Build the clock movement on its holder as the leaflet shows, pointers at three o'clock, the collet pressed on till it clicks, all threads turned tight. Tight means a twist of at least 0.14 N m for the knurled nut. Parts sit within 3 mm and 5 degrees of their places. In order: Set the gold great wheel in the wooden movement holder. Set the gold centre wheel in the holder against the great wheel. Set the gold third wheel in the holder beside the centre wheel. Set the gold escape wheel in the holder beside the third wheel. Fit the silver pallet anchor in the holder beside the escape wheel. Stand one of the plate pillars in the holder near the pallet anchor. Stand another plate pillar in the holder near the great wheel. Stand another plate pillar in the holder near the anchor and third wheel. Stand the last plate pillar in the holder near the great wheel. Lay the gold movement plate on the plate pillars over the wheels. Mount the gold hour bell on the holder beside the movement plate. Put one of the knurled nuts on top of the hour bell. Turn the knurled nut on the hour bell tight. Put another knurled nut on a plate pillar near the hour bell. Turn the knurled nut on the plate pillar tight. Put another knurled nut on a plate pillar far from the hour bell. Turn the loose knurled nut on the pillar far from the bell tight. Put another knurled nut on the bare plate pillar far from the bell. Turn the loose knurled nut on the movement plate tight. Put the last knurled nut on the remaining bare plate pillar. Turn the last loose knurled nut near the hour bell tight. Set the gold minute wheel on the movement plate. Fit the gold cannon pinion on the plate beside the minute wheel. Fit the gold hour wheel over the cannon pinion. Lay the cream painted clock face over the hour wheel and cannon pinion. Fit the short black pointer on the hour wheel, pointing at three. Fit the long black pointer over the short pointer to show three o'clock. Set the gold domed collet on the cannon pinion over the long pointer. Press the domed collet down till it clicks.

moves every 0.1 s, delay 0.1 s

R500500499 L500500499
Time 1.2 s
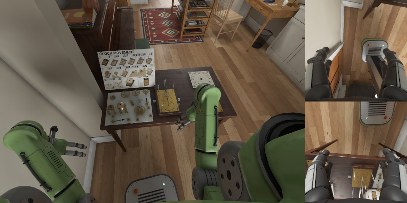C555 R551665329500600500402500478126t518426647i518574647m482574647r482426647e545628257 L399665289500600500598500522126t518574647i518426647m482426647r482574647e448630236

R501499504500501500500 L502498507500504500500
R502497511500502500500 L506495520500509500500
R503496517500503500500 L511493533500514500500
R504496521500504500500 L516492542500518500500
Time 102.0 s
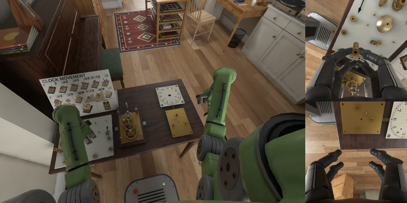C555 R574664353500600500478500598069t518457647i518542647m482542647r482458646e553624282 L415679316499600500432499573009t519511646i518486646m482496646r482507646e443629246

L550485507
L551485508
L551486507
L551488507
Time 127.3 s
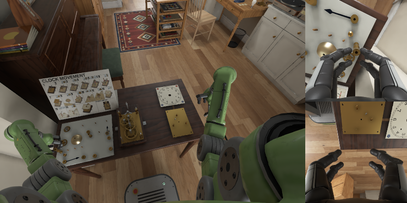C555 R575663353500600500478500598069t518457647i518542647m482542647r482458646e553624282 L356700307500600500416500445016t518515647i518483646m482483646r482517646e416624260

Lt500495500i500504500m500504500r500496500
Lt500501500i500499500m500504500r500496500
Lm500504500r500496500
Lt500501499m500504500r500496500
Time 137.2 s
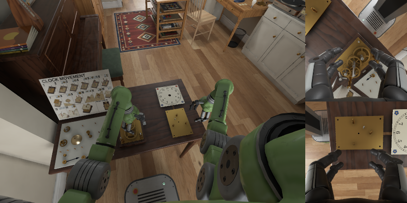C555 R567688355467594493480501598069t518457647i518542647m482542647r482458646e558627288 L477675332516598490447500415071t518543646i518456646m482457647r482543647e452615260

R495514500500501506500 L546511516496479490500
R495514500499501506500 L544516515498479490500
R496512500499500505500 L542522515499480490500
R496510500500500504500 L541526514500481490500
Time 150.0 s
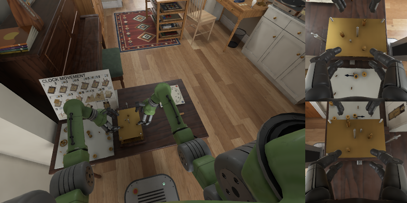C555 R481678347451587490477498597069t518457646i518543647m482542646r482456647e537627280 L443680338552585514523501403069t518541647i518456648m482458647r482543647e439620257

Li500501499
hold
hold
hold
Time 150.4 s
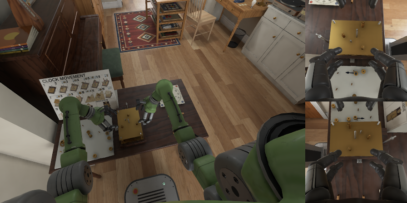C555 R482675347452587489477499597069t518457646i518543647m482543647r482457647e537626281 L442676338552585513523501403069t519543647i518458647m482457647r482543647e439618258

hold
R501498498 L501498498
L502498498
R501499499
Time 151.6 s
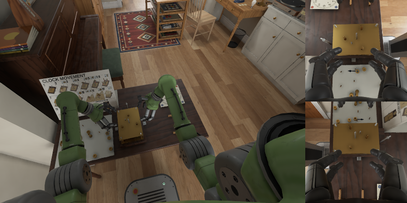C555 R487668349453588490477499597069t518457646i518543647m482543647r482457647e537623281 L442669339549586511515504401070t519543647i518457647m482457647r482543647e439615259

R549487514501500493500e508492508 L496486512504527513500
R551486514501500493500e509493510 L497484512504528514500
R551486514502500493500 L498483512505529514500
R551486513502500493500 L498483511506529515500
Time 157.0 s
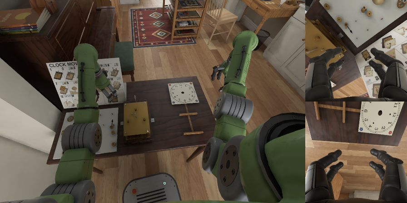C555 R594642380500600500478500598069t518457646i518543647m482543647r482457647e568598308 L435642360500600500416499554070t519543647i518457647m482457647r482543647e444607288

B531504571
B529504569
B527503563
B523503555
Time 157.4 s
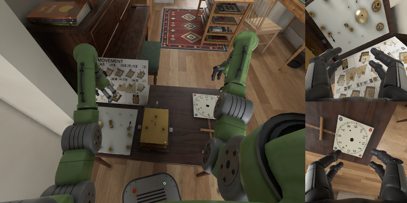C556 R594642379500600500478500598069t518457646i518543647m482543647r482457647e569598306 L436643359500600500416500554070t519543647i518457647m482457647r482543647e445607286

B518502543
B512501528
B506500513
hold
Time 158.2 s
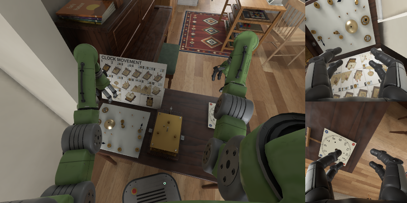C555 R594642380500600500478500598069t518457646i518543647m482543647r482457647e566598310 L436642359500600500416500554070t519543647i518457647m482457647r482543647e443607287

hold
hold
hold
L505509494500497500500t500498500i500502500m500502500r500498500
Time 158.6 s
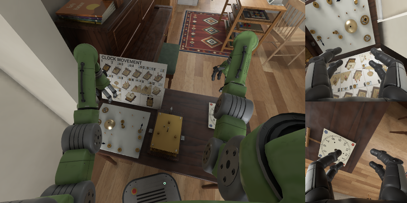C555 R595642379500600500478500598069t518457646i518543647m482543647r482457647e567598309 L436643359500600500416500554070t519543647i518457647m482457647r482543647e443607286

Re500501502 L510521491500494500500t500492500i500508500m500508500r500492500e505510490
L514533488500492500500t500488500i500512500m500512500r500488500e507516485
L516539486500490500500t500488500i500512500m500512500r500488500e507521481
Re500500502 L518541484500489500500t500488500i500512500m500512500r500488500e507525481
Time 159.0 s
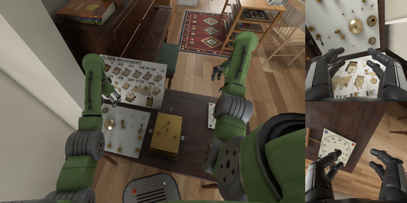C555 R594643379500600500478500598069t518457646i518543647m482543647r482457647e566599310 L441653356499600500411500546052t519533647i518465647m482465647r482534647e445611283

L518540484501489500500t500498500i500502500m500502500r500497500
L519541484501489499500t500494499i500509498m500509498r500490498
L518540485500489499500t500496500i500504500m500504500r500495500
L514533487500491500500i500504500m500504500r500496500
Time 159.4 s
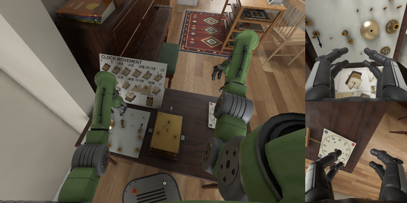C555 R594641379500600500478500598069t518457646i518543647m482543647r482457647e566598310 L449670349500600500405500530034t519525646i518475646m482475646r482524646e448620274

L510525490500494500500t500497499i500505499m500504499r500495499
L505518494t500491497i500513496m500513496r500486496
L501513497t500501500i500500501m500500501r500501500
L500506499i500496502
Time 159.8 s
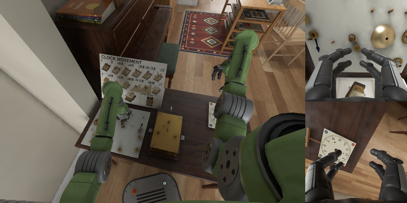C555 R594641380500600500478500598069t518457646i518543647m482543647r482457647e566598310 L453681346500600500403500523018t519517645i518484644m482483644r482515644e449626270

L499501499m500494502
hold
hold
L498504501500495500500
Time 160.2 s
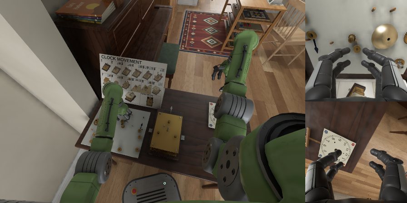C555 R594641380500600500478500598069t518457646i518543647m482543647r482457647e566598310 L453682346500600500403500523029t519523646i518478647m482478647r482522646e450626269

L497509503500491500500
L498511502
L498510500501498500500
L499506498
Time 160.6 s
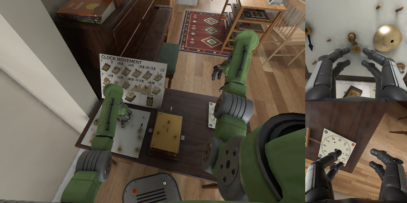C555 R594641379500600500478500598069t518457646i518543647m482543647r482457647e566598310 L452686348500600500401500515029t519523646i518478647m482477646r482522646e449627270

hold
hold
hold
Lt500498500i500503500m500503500r500498500
L499499500t500496500i500505500m500505500r500496500
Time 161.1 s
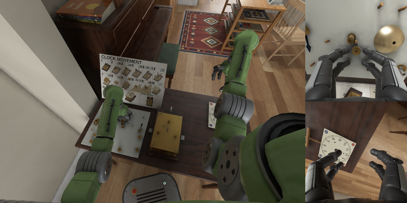C555 R594641380500600500478500598069t518457646i518543647m482543647r482457647e566598310 L452687347500600500401500515029t519523646i518478647m482477646r482522646e449627270

Lt500496500i500505500
Lt500496500i500504500m500505500r500496500
Li500505499m500504499r500496499
Lt500487495i500521491m500520492r500480492
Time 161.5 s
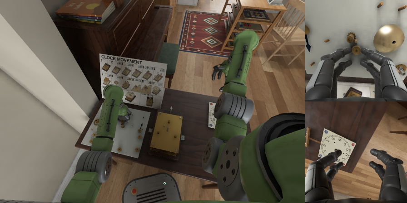C555 R594641379500600500478500598069t518457646i518543647m482543647r482457647e566598310 L452687348500600500401500515020t519518646i518482647m482483646r482518646e449627270

Lt500475487i500537479m500535480r500465481
Lt500470483i500540474m500535476r500465477
L499498499t500475487i500534480m500523485r500477486
L499491499t500477489i500532482m500521488r500479488
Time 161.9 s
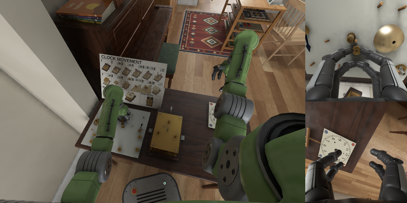C555 R594641379500600500478500598069t518457646i518543647m482543647r482457647e566598310 L452687347500600500401499515014t519516645i518486645m482495641r482505641e449627270

L500483499t500479490i500530484m500519490r500482490
L500478499t500480491i500529485m500518491r500483491
L500478499500499500500i500527486m500516491r500484492
L501489500500492499500t500481492i500526487m500515492r500485493
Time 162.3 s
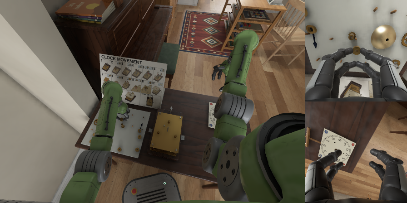C555 R594641379500600500478500598069t518457646i518543647m482543647r482457647e566598310 L452679348499600501401499515014t519516645i518486646m482495642r482506642e449625270

L503500502499484499500t500482493i500525489m500514493r500486494
L505506503499478500500t500483493i500523489m500513493r500487494
L506507503500476500500t500485494i500522491m500511495r500489495
L505506502501479500500t500487495i500519492m500508496r500493496
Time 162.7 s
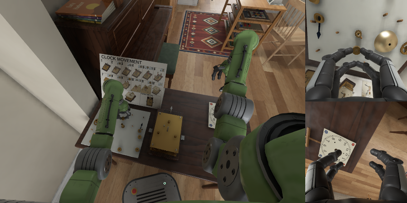C555 R594641380500600500478500598069t518457646i518543647m482543647r482457647e566598310 L454680349500600500401500489015t519516646i518485646m482495642r482506643e450623272

L503505501500485500500t500489496i500516494m500505498r500495498
L501509499500492500500t500491497i500514495m500503499r500498499
L500512499t500492497i500511496m500501500r500499500
L499509499t500493497i500510496m500499500r500501500
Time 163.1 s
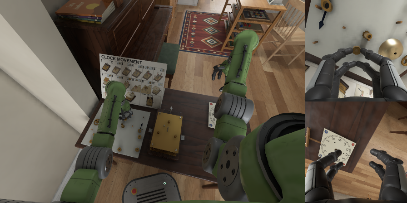C555 R594641379500600500478500598069t518457646i518543647m482543647r482457647e566598310 L455683349500600500404500470016t519517646i518485646m482494643r482507643e450623272

L499502499t500494498i500508497m500498500r500502501
Lt500495499i500507498m500498501r500503501
Lt500493498i500509497m500501500r500500501
Li500510496r500498499
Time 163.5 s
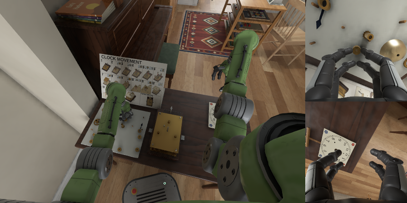C555 R594641379500600500478500598069t518457646i518543647m482543647r482457647e566598310 L455685349500600500404500471017t519517647i518484647m482492644r482509644e450624272

L499501499t500494498i500508497m500500499r500499500
L499503499t500496498i500506498m500497501r500502501
L500504499i500505499m500496502r500504502
L500504499t500497499i500504499m500496502r500505501
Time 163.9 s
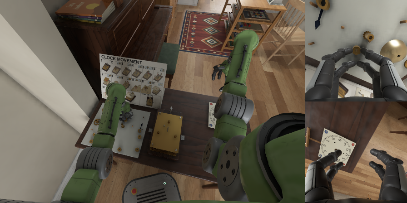C555 R594641379500600500478500598069t518457646i518543647m482543647r482457647e566598310 L455686349500600500404500471017t519517647i518484647m482491644r482509645e450624272

Lt500495499i500506498m500499500r500501500
Lt500494498i500509497m500502499r500498499
Lt500493497i500510496m500505498r500495498
Li500510497m500503499r500497499
Lt500496499i500507498m500501500
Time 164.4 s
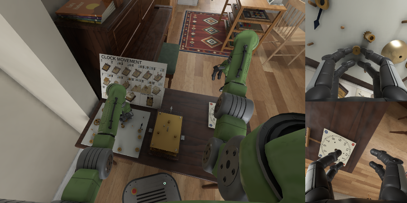C555 R594641380500600500478500598069t518457646i518543647m482543647r482457647e566598310 L455687350500600500404500471016t519516646i518484647m482491644r482510644e450625272

Lt500499500i500502500m500498501r500501501
L499499499t500501500i500499500r500503501
L499499499t500501500i500499500m500497501r500503501
Lt500502500i500498500m500496500r500504500
Lt500502500i500498500m500496500r500504500
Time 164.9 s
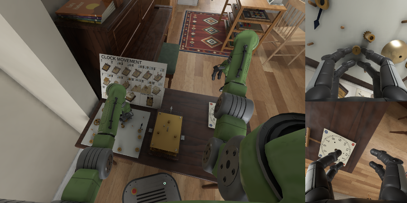C555 R594641380500600500478500598069t518457646i518543647m482543647r482457647e566598310 L455687349500600500404500471019t519518646i518483647m482491645r482511645e450625272

Lt500505500i500494500m500492501r500508501
Lt500504500m500491501r500508501
L500497499i500497499m500492501r500507501
L500486499m500495501
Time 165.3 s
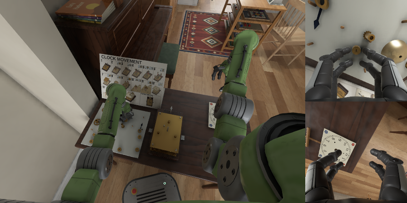C555 R594641379500600500478500598069t518457646i518543647m482543647r482457647e566598310 L455687349500600500404500471029t519522647i518478647m482483645r482518645e450625272

L499473499m500497501r500503501
L499467499
L499466498
L499469499m500499500
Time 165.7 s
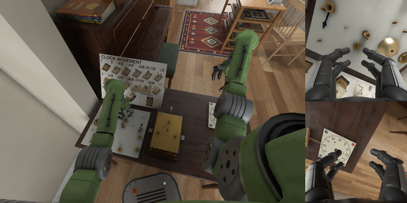C555 R594641379500600500478500598069t518457646i518543647m482543647r482457647e566598310 L455677350500600500404500471030t519523647i518477646m482478646r482522646e450621272

L499475499
L499490499
L500504499
L499507499
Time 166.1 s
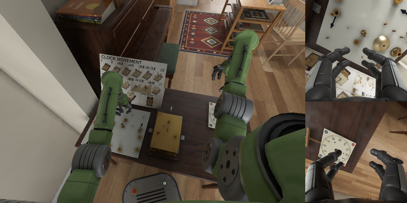C555 R594641380500600500478500598069t518457646i518543647m482543647r482457647e566598310 L455667350500600500404500471030t519523647i518477646m482477646r482523647e450617273

L499502499
hold
hold
hold
Lt500507502i500492502m500493502r500508502
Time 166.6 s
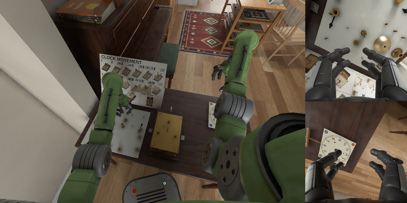C555 R594641379500600500478500598069t518457646i518543647m482543647r482457647e566598310 L455669350500600500404500471030t519523647i518477646m482477646r482523647e450618273

Lt500523505i500476505m500476505r500524505
Lt500538502i500460502m500460502r500540502
Lt500541497i500459497m500459497r500541497
Lt500526495i500472495m500472495r500528495
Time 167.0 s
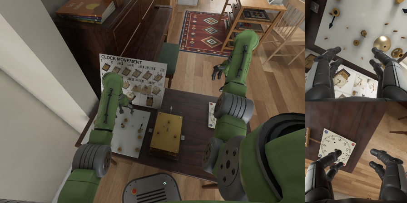C555 R594641379500600500478500598069t518457646i518543647m482543647r482457647e566598310 L455669350500600500404500471092t519555651i518446651m482446651r482554651e450618273

Lt500513497i500486497
hold
hold
hold
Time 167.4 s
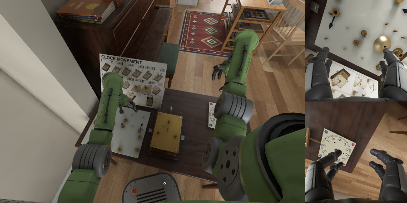C555 R594641379500600500478500598069t518457646i518543647m482543647r482457647e566598310 L455669350500600500404500471126t519575647i518426647m482427647r482573647e450618273

L500488498t499495500i500503500m500503500r500497500
L499479498501498500500t499490500i500509500m500509500r500492500
L493486497501489500500t500488500i500511500m500512500r500488500
L486500496500478500500t500490500i500511500m500511500r500489500
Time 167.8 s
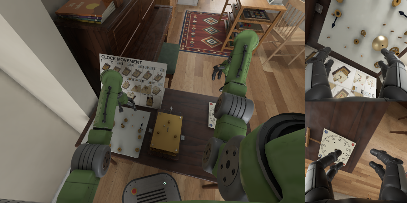C555 R594641379500600500478500598069t518457646i518543647m482543647r482457647e566598310 L455664349500600501405500468118t518567647i518433647m482433647r482567647e450616273

L482507494499471500500t500493500i500511500m500511500r500489500
L480509493500467499500t500495500i500510500m500511500r500489500
L480509493500465500500t500495500i500510500m500511500r500489500
L480509491500465500500t500494499i500511499m500511498r500489499
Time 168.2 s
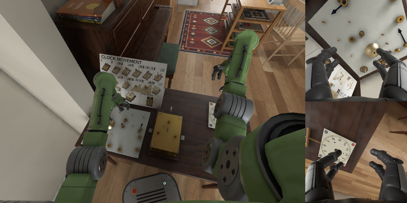C555 R594641379500600500478500598069t518457646i518543647m482543647r482457647e566598310 L448667347500600500429500430095t518557647i518446647m482447647r482553647e448615271

L481508491500465500500t500493500i500511497m500512494r500489495
L482509491500465500500t500492499i500511491m500513488r500488489
L483509491500465500500t500491498i500507493m500505493r500494493
L483509490500465500500t500491494i500504493m500504493r500496493
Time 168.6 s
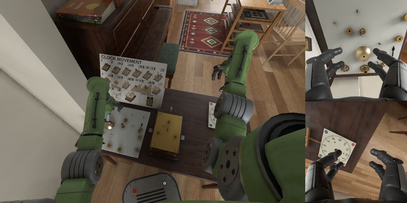C555 R594641380500600500478500598069t518457646i518543647m482543647r482457647e566598310 L440671344500600500474500403070t518547646i518461641m482464638r482537639e446615267

L484509490500465500500t500491491i500504493r500497495
L485509491500466501500
L487507492501472501500t500496494i500502497
L491507493501479500500t500497495
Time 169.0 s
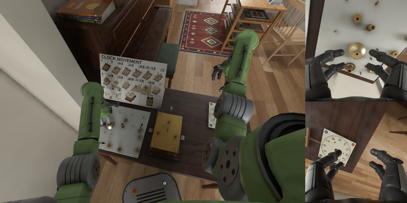C555 R595641380500600500478500598069t518457646i518543647m482543647r482457647e566598310 L433675340500600500525500403055t518536637i518466633m482466634r482534633e444615264

L495508496500488500500t500495500i500508498m500507498r500493498
L498510498t500501502i500501500m500500499r500501500
L499507499t500499500i500501500m500501500r500499500
Lt500501497i500496501m500497501r500504501
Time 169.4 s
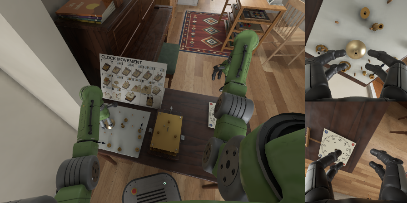C555 R595641380500600500478500598069t518457646i518543647m482543647r482457647e566598310 L432679339499600500539500408049t518534636i518469632m482469632r482531633e444616263

Lr500502500
L500499499m500498500
L500501499
L500512500
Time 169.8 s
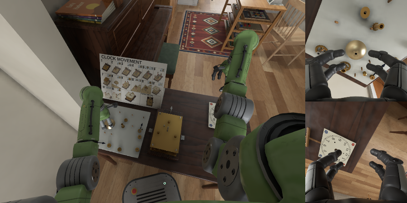C555 R595641380500600500478500598069t518457646i518543647m482543647r482457647e566598310 L432679339499600500539500408052t518534633i518466633m482467633r482534633e444616263

L500523500
L500522499
L499515499
L499509499
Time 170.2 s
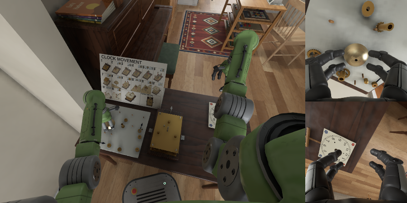C555 R595641380500600500478500598069t518457646i518543647m482543647r482457647e566598310 L432688339499600499539500408052t518534633i518466633m482466633r482534633e444619263

L499505499
hold
L500500498501501499500
R499499499 L503500497501506499500
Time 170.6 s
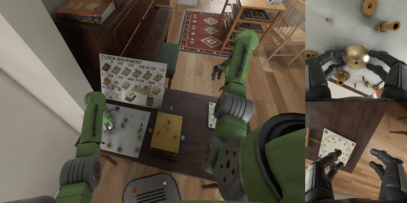C555 R595641380500600500478500598069t518457646i518543647m482543647r482457647e566598310 L432690340499600500539500408052t518534633i518466633m482466633r482534633e443620264

L506500496500511500500
L508499495500514500500
L508500495500514500500
L507500494500511500500
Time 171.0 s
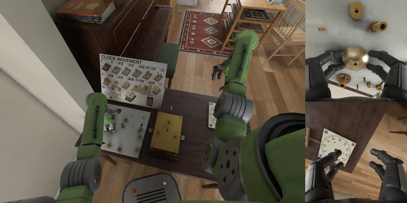C555 R595641380500600500478500598069t518457646i518543647m482543647r482457647e567598310 L434690338500600500523500403052t518534633i518466633m482465633r482534633e444620262

L505500493500508500500m500502500
L503500493m500503500
L501500493
L500500492m500504500
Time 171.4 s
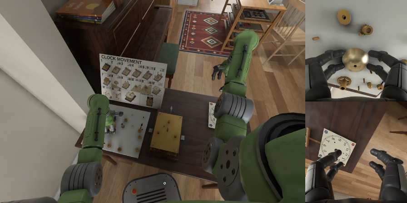C555 R594641380500600500478500598069t518457646i518543647m482543647r482457647e566598310 L437689336500600501514501401052t518534633i518466633m482464633r482534633e445621259

L500500493
L500500495
Li500503499m500504499
Li500504499m500505499
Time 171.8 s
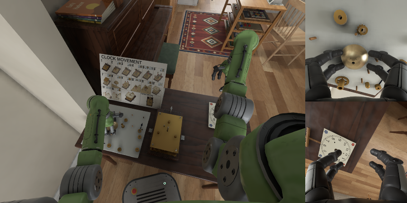C555 R594641379500600500478500598069t518457646i518543647m482543647r482457647e566598310 L437689334500600501514501401055t518534633i518463634m482464634r482534633e445621257

Li500505499
Lm500506498
L499501496i500506499m500507498
hold
Li500507498m500507498
